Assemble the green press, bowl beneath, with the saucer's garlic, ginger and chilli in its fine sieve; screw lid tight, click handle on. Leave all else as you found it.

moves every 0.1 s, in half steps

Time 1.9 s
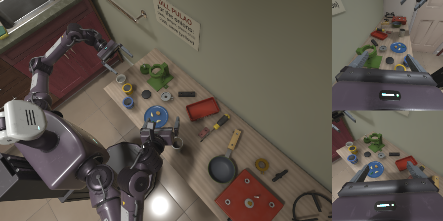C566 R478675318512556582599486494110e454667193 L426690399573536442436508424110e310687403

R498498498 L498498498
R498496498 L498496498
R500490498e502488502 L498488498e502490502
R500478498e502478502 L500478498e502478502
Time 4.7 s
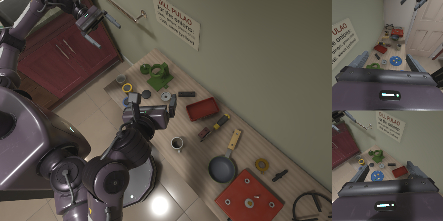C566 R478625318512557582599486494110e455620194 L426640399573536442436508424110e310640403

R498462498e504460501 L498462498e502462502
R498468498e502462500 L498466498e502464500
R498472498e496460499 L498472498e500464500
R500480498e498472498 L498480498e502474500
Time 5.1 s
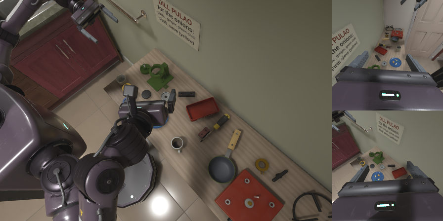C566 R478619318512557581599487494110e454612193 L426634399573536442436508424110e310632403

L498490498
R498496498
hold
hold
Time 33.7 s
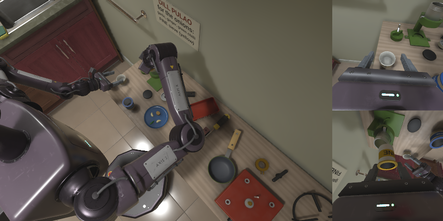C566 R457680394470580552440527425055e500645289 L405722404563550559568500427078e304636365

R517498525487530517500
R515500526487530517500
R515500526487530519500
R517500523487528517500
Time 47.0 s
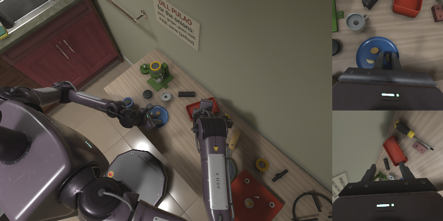C566 R521690333513582556480557421067e515634220 L465732338549583526546500411023e355681359

L496516499
L498502498
L498498498
L498498498500500500487
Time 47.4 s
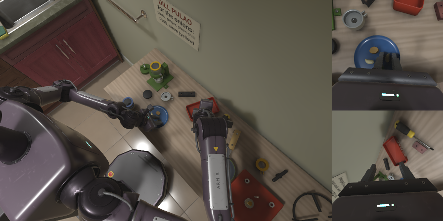C566 R521689333513582556480558421067e515634220 L465734338549583526546500411023e356680360

hold
hold
hold
hold
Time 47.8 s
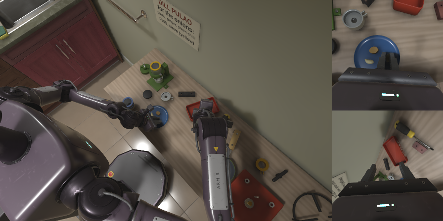C566 R521690333513582556480557421067e515634220 L465734338549583526546500411011e356680360

hold
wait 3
Le513486516
Le526474532
Le531470535
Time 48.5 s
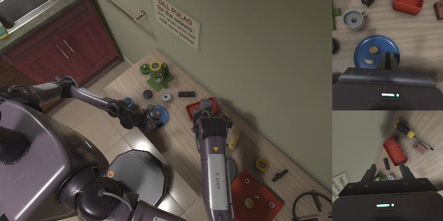C566 R521690333513582556480557421067e515634220 L465734338549583526546500411011e358677364

Le532468533
Le536464532
Le538462530
Le540460527
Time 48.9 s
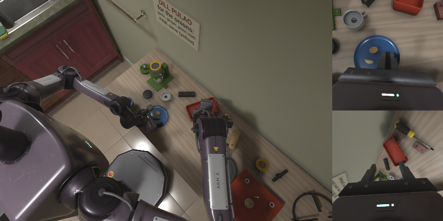C566 R521689333513582556480557421067e515634220 L465734338549583526546500411011e366669371

Le542456527
L498490502e534464520
L497470505e512486508
L495452517e491498504
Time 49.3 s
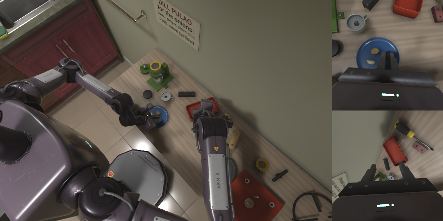C566 R521690333513582556480557421067e515634220 L465730339549583526546500411011e372662375

L496438543e481492510
L498432564
L497430572
L497432574
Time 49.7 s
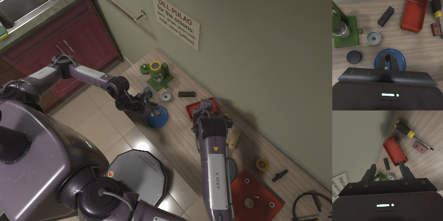C566 R521689333513582556480557421067e515634220 L465715353549583526546500411011e367658378

L497432574e487452527
L497434574e487448527
L498436576
L496440578
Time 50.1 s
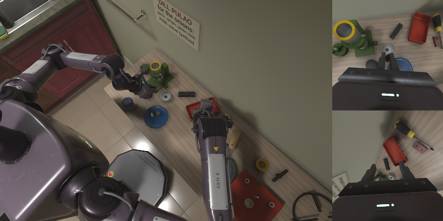C566 R521690333513582556480557421067e515634220 L465701370549583526546500411011e363648384

L497446584
L496458588
L497472592
L497484592
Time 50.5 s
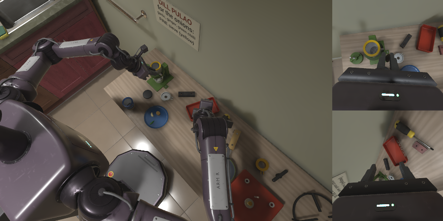C566 R521690333513582556480557421067e515634220 L465693390549583526546500411011e358642386

L495500584
L496512568
L497522541
L498526521
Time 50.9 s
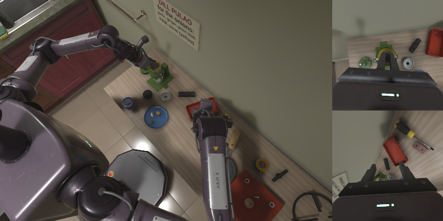C566 R521690334513582556480557421067e515634220 L464697403549583526546500411011e355641386

L497526507
L496520499
L498508498
hold
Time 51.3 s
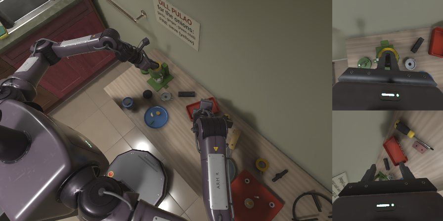C566 R521690333513582556480557421067e515634220 L464700403549583526546500411011e355643386

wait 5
L498498498
hold
hold
L498498498500500500504
hold
hold
hold
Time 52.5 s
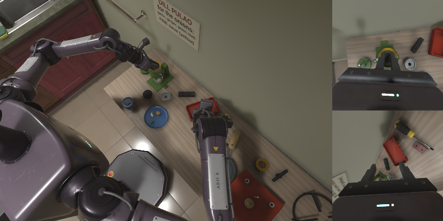C566 R521690333513582556480557421067e515634220 L465700403549583526546500411015e355643386

L497490496500498500500
L497470494
L493466475500496500504
L489482439500494500500
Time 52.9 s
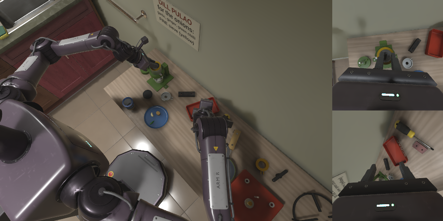C566 R521690334513582556480557421067e515634220 L464695399548583527549500413019e355641386

L486500411500494500500
L484512403498494500500
L484522405498492500500
L485532409500492500500
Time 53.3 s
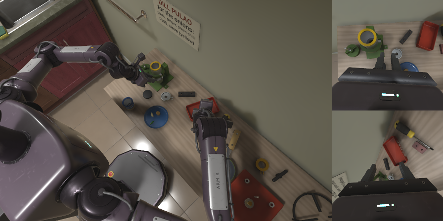C566 R521689333513582556480557421067e515634220 L461699378547583529553500415019e358645385

L486538411500494500500
L484544413498494502500
L484548415500494502500
L486550415500494500500
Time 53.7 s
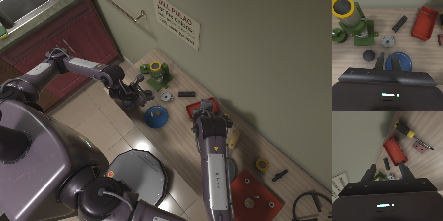C566 R521690333513582556480557421067e515634220 L458709359545584532557500418019e365652382

L486548415498494500500e550514485
L484548415498492500500e569492489
L485546421500492500500e577488486
L487546431500494500500e572492481
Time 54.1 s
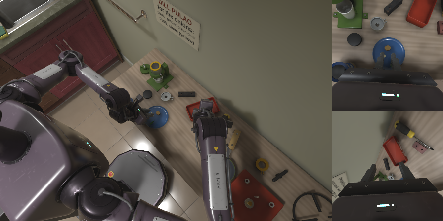C566 R521690333513582556480557421067e515634220 L455720341543584533562500421019e379653378

L488540447e551496480
L491532471500498502500e528502487
L494522489
hold
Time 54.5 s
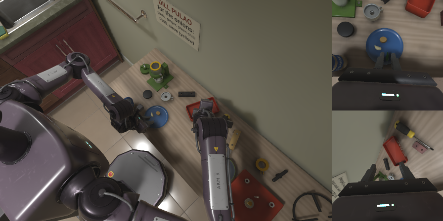C566 R521689333513582556480557421067e515634220 L454727336542584534563501422019e386654375

hold
L498498498
hold
hold
